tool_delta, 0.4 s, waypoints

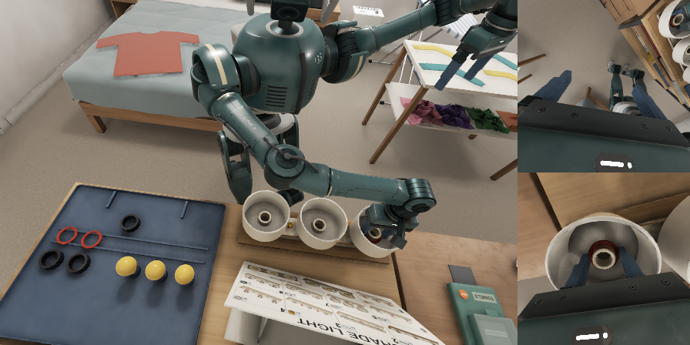R 380 654 273, -1 100 -2, -99 -1 11, 53. L 531 335 562, 0 100 0, -89 0 -46, 110. Base. Camera 736, 5 81 58, 100 -7 0

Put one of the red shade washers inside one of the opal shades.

R501500504500500500490 L500500500 B500500500
